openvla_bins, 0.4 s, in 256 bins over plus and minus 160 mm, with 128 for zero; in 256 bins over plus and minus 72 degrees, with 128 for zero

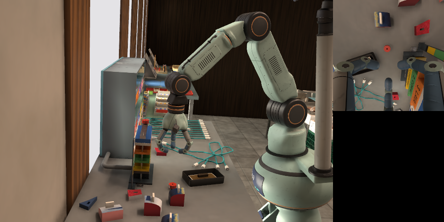R 24 148 1171, -6 97 25, -87 -17 47, 44, tips 0 -30 132, 26 15 132, -26 15 133. Base. Camera 577, 7 -97 -25

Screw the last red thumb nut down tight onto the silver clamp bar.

129 190 137 131 88 118 79 128 128 128 128 128 128 128 128 128 128 128 128
